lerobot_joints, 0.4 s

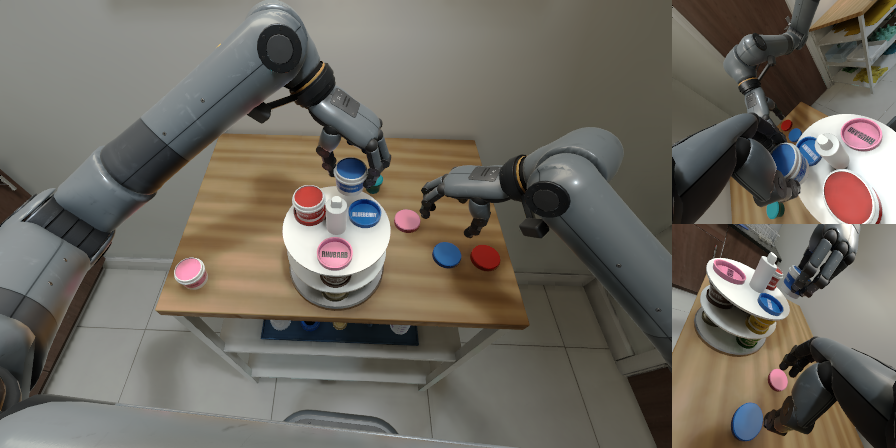R joints 11 50 -17 129 63 -74 -12, 483 -163 114, 2 0 -100, 53 85 1, 63, tips 17 7 124, 27 87 125, 6 86 124, -13 40 67. L joints 47 39 -32 112 88 -87 -32, 495 17 202, 1 -1 -100, 15 99 -1, 39, tips 16 -18 123, 26 -75 125, 6 -72 124, -14 -43 56. Torso joints 696. Base. Head 5 55. Camera 122 6 590, 57 5 -82, 9 -100 0
{"right_j1.pos": 11.0, "right_j2.pos": 50.4, "right_j3.pos": -17.4, "right_j4.pos": 129.4, "right_j5.pos": 63.2, "right_j6.pos": -73.5, "right_j7.pos": -11.8, "right_grip.pos": 65, "right_thumb_x.pos": 16.5, "right_thumb_y.pos": 7.3, "right_thumb_z.pos": 123.6, "right_index_x.pos": 27.2, "right_index_y.pos": 86.6, "right_index_z.pos": 125.0, "right_middle_x.pos": 5.6, "right_middle_y.pos": 86.3, "right_middle_z.pos": 124.3, "right_ring_x.pos": -13.1, "right_ring_y.pos": 40.0, "right_ring_z.pos": 66.7, "left_j1.pos": 47.0, "left_j2.pos": 38.6, "left_j3.pos": -32.1, "left_j4.pos": 112.0, "left_j5.pos": 88.2, "left_j6.pos": -87.3, "left_j7.pos": -32.0, "left_grip.pos": 41, "left_thumb_x.pos": 16.0, "left_thumb_y.pos": -17.5, "left_thumb_z.pos": 123.5, "left_index_x.pos": 26.1, "left_index_y.pos": -74.7, "left_index_z.pos": 124.8, "left_middle_x.pos": 5.6, "left_middle_y.pos": -71.7, "left_middle_z.pos": 124.4, "left_ring_x.pos": -13.6, "left_ring_y.pos": -43.2, "left_ring_z.pos": 56.1, "t1.pos": 696.4, "forward.pos": 0.0, "left.pos": 0.0, "turn_left.pos": 0.0, "pan.pos": 5.4, "tilt.pos": 55.0}

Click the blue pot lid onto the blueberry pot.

{"right_j1.pos": 5.7, "right_j2.pos": 51.5, "right_j3.pos": -16.5, "right_j4.pos": 127.0, "right_j5.pos": 64.4, "right_j6.pos": -69.5, "right_j7.pos": -19.4, "right_grip.pos": 65, "right_thumb_x.pos": 16.7, "right_thumb_y.pos": 6.6, "right_thumb_z.pos": 123.5, "right_index_x.pos": 27.1, "right_index_y.pos": 86.8, "right_index_z.pos": 125.0, "right_middle_x.pos": 5.6, "right_middle_y.pos": 86.4, "right_middle_z.pos": 124.3, "right_ring_x.pos": -13.3, "right_ring_y.pos": 39.9, "right_ring_z.pos": 66.0, "left_j1.pos": 47.1, "left_j2.pos": 36.1, "left_j3.pos": -35.0, "left_j4.pos": 115.1, "left_j5.pos": 88.0, "left_j6.pos": -87.3, "left_j7.pos": -32.2, "left_grip.pos": 25, "left_thumb_x.pos": 19.9, "left_thumb_y.pos": -48.4, "left_thumb_z.pos": 115.4, "left_index_x.pos": 25.1, "left_index_y.pos": -57.0, "left_index_z.pos": 121.0, "left_middle_x.pos": 5.6, "left_middle_y.pos": -58.0, "left_middle_z.pos": 119.5, "left_ring_x.pos": -13.4, "left_ring_y.pos": -43.3, "left_ring_z.pos": 56.1, "t1.pos": 696.4, "forward.pos": 0.0, "left.pos": 0.0, "turn_left.pos": 0.0, "pan.pos": 5.3, "tilt.pos": 55.0}
